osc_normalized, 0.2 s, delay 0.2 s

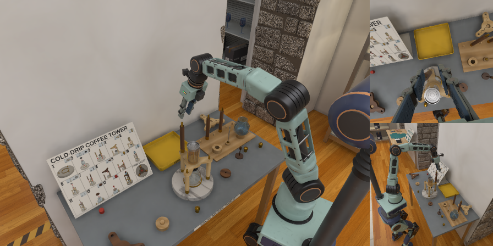R 564 -85 1156, 31 -9 -95, -26 -97 0, 34. Base. Camera 62 721 1846, 42 -66 -62, -85 -53 -1

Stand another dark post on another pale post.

[-0.009, -0.283, -0.076, 0.013, 0.033, -0.056, 0.44, 0.000, 0.000, 0.000]
